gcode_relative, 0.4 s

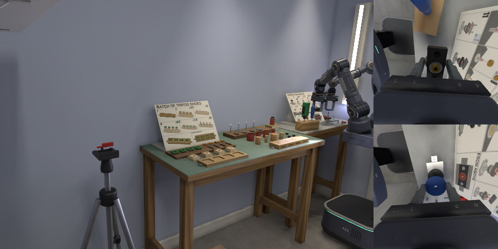R 438 -90 142, 0 0 -100, 100 0 0, 52. L 438 91 147, 0 0 -100, 100 1 0, 56. Base. Camera -902 2296 548, 81 -54 -23, -55 -84 2

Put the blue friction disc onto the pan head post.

T1 G91 G1 X0.1 Y0.5 Z-7.7 A0.0 B0.0 C0.0 S43.8
T2 G91 G1 X0.0 Y0.0 Z0.0 A0.0 B0.0 C0.0 S44.8
